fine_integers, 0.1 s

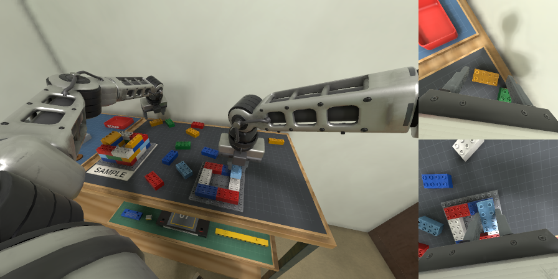R 417 141 76, 20 7 -98, 34 -94 0, 30. L 524 666 70, 20 51 -84, 93 -37 0, 80. Base. Camera 113 48 406, 67 44 -59, 55 -84 0
41653,14138,7579,-30390,-5304,-3287,3035,52350,66574,7048,-22628,-15434,-6752,8035,0,0,0

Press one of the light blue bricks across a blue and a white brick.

41793,14108,6613,-30451,-5327,-3330,0,52291,66626,4999,-22708,-15342,-6759,8035,-2,2,2
